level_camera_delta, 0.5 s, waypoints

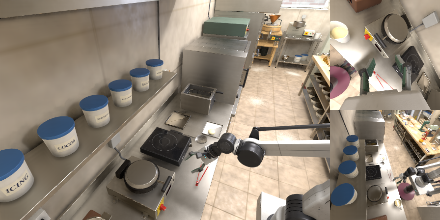R 132 773 617, -58 80 16, -48 -49 72, 61. Camera 1976, 0 56 83, 100 0 0

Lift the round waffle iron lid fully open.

R417621470524444516490
